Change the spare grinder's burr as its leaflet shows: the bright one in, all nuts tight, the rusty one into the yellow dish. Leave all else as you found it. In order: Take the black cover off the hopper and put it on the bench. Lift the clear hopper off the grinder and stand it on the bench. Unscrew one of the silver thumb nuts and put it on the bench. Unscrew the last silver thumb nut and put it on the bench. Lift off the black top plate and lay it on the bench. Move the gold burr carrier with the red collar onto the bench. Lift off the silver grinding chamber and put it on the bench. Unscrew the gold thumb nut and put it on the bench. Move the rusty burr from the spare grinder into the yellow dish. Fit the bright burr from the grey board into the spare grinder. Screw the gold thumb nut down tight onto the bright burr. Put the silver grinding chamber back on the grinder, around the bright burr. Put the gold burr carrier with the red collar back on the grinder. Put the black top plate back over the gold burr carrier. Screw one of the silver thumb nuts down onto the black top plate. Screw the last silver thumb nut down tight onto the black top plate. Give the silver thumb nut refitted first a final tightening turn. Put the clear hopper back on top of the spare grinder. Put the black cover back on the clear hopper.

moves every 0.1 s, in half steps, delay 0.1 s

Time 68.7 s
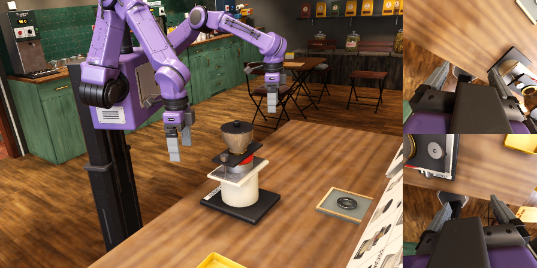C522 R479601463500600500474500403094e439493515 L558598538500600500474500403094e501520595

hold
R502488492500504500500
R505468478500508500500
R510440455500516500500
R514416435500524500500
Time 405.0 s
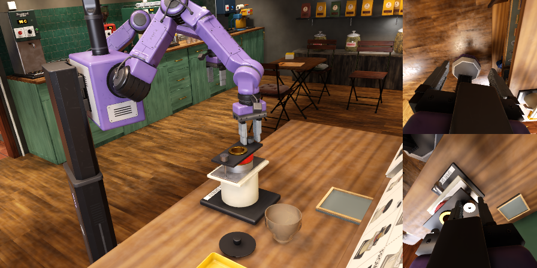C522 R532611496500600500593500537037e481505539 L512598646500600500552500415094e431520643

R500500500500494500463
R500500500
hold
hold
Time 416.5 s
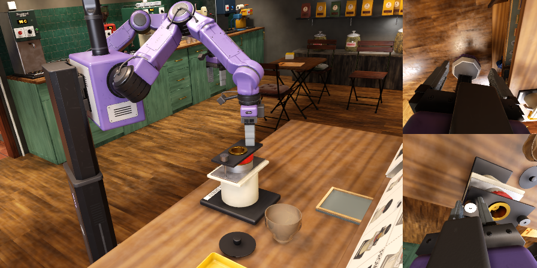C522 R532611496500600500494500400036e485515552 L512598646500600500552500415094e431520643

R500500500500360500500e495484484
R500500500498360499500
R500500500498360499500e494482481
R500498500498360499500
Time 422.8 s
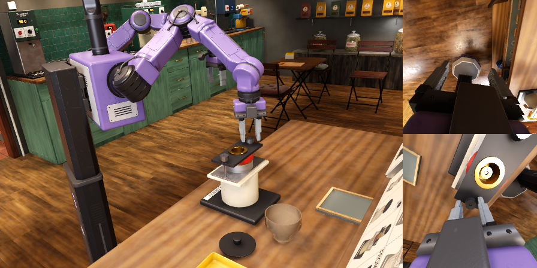C522 R532608495500600500400500496037e485518556 L512598646500600500552500415094e431520643

R446462435500488500500
R431482416499484502500e508480463
R425498406499482502500e517486455
R423504406499482502500e522488450
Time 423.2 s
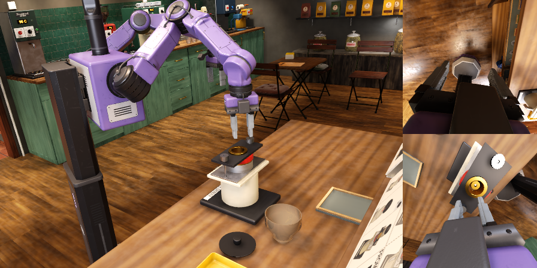C522 R523602485501600500401501490037e483514552 L512598646500600500552500415094e431520643

R430504414500484500500e521490448
R438504425500486500500
R451502443500488500500
R463502458
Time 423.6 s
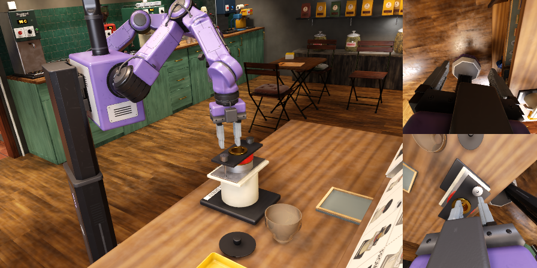C522 R512602472501600501402501481037e486512544 L512598646500600500552500415094e431520643

R479500475499494502500
R490500488
R497500496
hold
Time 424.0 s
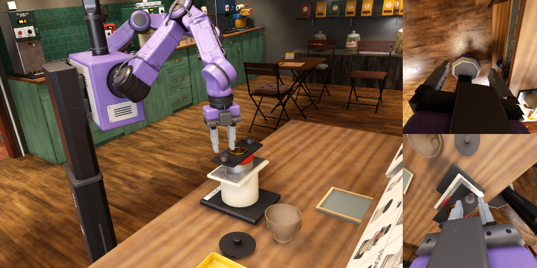C522 R509603467500600501403500477037e487511540 L512598646500600500552500415094e431520643

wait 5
R500510500
R500522500
R500532500
R500536500
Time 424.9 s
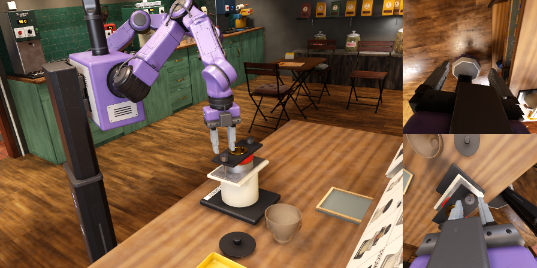C522 R509604467500600500403500477037e488512539 L512598646500600500552500415094e431520643

R500534500e516514495
R500528500
R500518500
hold
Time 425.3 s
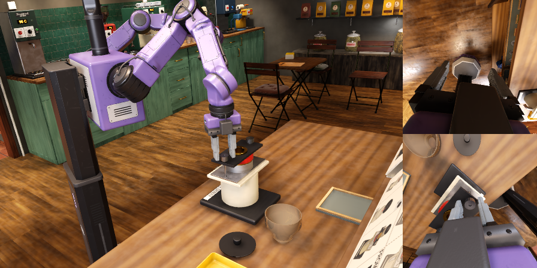C522 R509610467500600500403500477037e491514538 L512598646500600500552500415094e431520643

hold
hold
hold
R499500502500500500462
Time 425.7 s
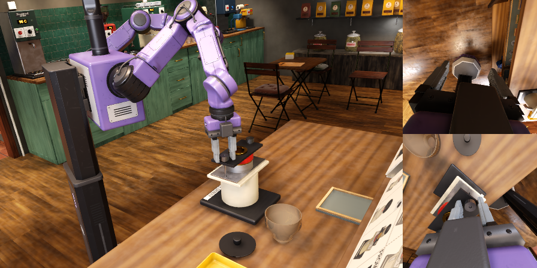C522 R509611467500600500403500477037e491514538 L512598646500600500552500415094e431520643

hold
hold
R500500500
R500500500500524500500
R500500500500568500500
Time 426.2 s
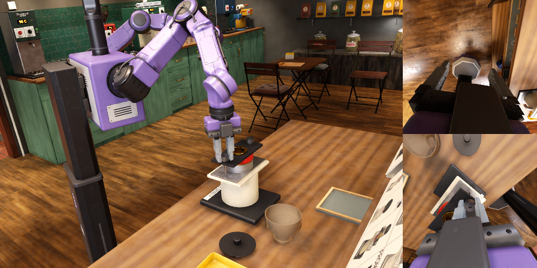C522 R509611467500600500403500478024e491514538 L512598646500600500552500415094e431520643

R500500500500608500500e508514511
R500500500500632500500
R500500500500640500500e510518515
R500500500500644500500
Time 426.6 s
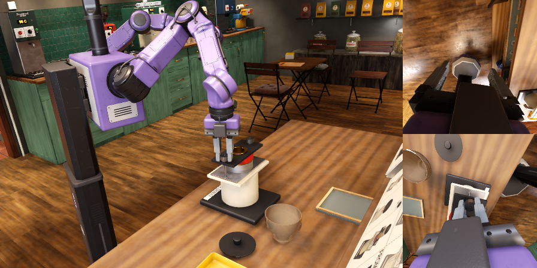C522 R509611467500600501405500532023e492515539 L512598646500600500552500415094e431520643

R500500500500646500500e510516512
R500500500499646502500
R500500500499646502500e508514511
R500500500499648502500
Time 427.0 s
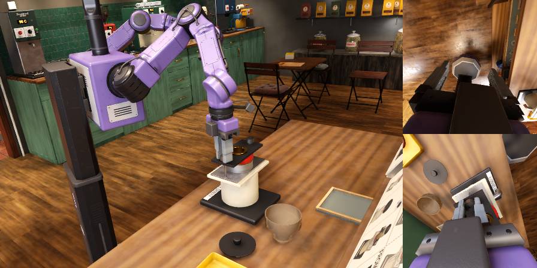C522 R509611467500600501456500590023e493518540 L512598646500600500552500415094e431520643

R500500500500624500500e505510507
R500500500500582500500
R498500499500542500500
hold
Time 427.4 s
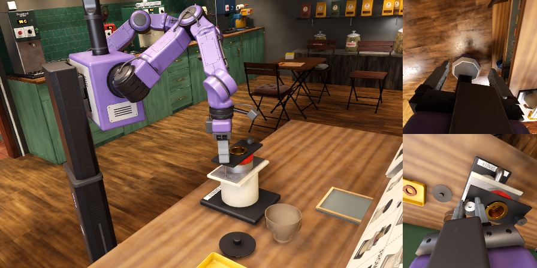C522 R509611467500600500515500599025e494519541 L512598646500600500552500415094e431520643

hold
hold
hold
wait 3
R500500500500522500500
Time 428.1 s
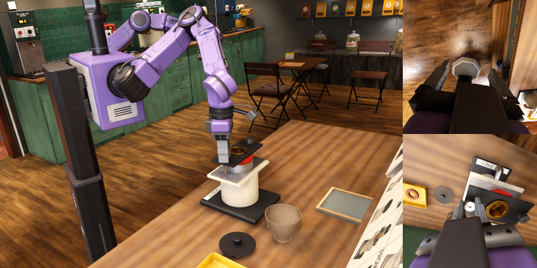C522 R509611467500600500519500598024e494519541 L512598646500600500552500415094e431520643

R500500500500538500500
R500500500500538500500
hold
hold
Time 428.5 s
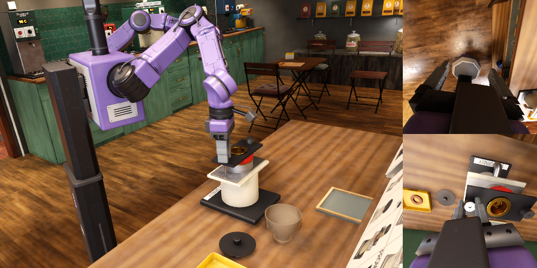C522 R509611467500600500532500595025e494519541 L512598646500600500552500415094e431520643

hold
hold
R500500500500502500500
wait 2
R500500500500502500512
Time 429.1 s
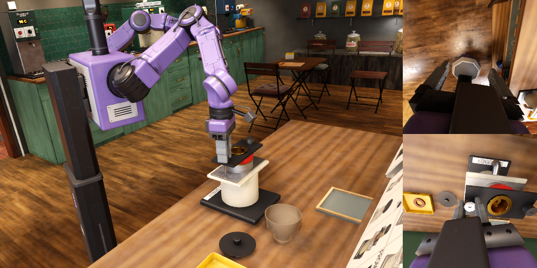C522 R509611467500600500536500593024e494519541 L512598646500600500552500415094e431520643

hold
hold
hold
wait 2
R498482499
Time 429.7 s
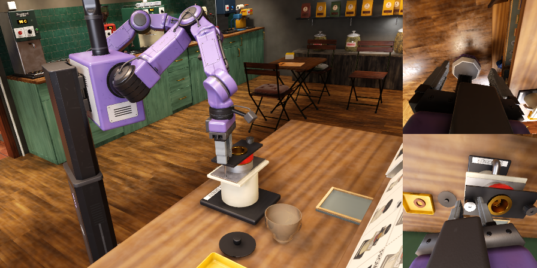C522 R509611467500600500537500593036e494519541 L512598646500600500552500415094e431520643

R498462499500498500500e488490510
R503446495500488500500e485486508
R508446489500476500500
R512460481500464500500
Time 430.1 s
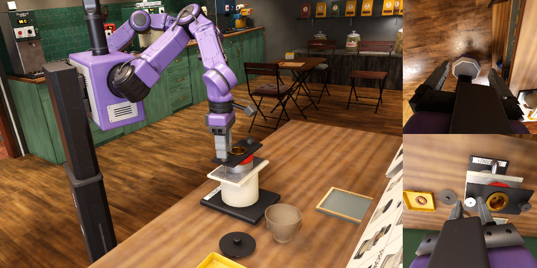C522 R509605467500600500534500594036e493518542 L512598646500600500552500415094e431520643

R515478476500456500497
R517492473500452500500
R517500473500450500500e512500472
R518502474500448500500e512502472
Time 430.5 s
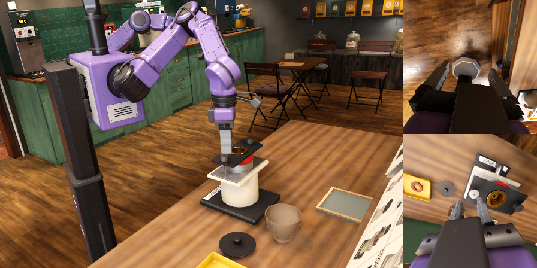C522 R512601463500600500511500599033e492516539 L512598646500600500552500415094e431520643

R518502474500448500500e512504472
R518500474500448500500e510502472
R517500473500448500497
R517502473500450500500
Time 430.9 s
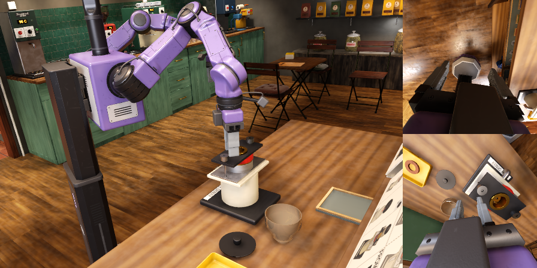C522 R515602459500600500482500598033e494516535 L512598646500600500552500415094e431520643

R517504473498450499500
R518508474499450497500
R518512474501448498500e511506470
R518516474500448500500
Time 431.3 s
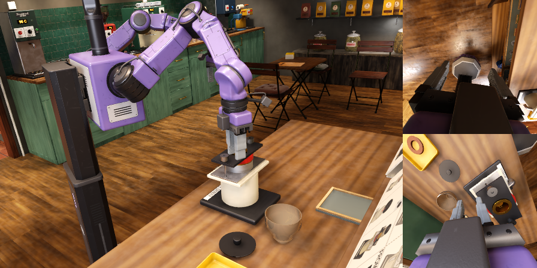C522 R517602455500600500455500589030e495516530 L512598646500600500552500415094e431520643

R517518473500448500497
R517522473500450500500
R517524473500450500500
R518524474498450499500
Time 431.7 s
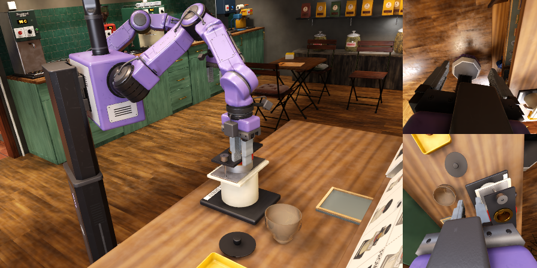C522 R520606450500600501431499573027e497518524 L512598646500600500552500415094e431520643

R517526473498448499500e511516470
R517528475498448499500e512516468
R517528475500448500500e512518468
R518528474500450500500e511518465
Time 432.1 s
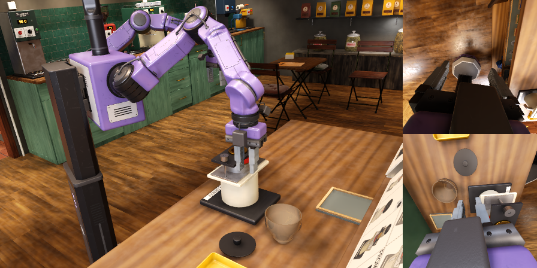C522 R523610446500600500414500550027e499520519 L512598646500600500552500415094e431520643

R517528473501450498500e510518464
R517528473501450498500
R517528473500448500500
R517528473498448499500
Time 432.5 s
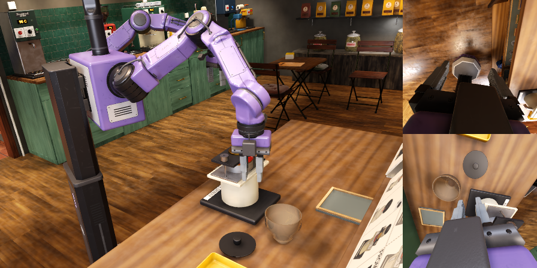C522 R526614442500600501403500524027e501523513 L512598646500600500552500415094e431520643

R518528474498448499500
R518528474500450500500
R518528474500450500500
R517528473500450500500
